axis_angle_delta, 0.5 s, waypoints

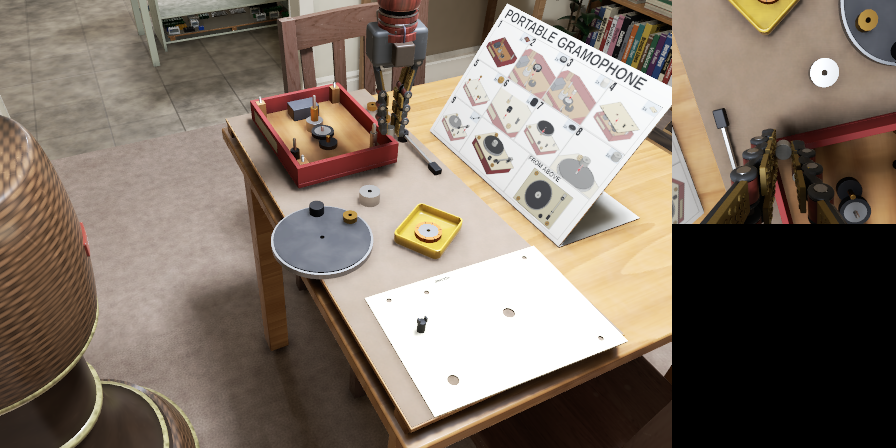R 753 -6 143, 0 0 -100, -98 19 0, 14. Base. Camera 294 -766 658, 32 69 -65, 91 -42 0

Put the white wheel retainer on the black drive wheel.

position: -6.7 13.0 -0.5; rotation: 0.01 0.07 1.00 9.2; gripper: 0.0
base: 0.0 0.0 0.0
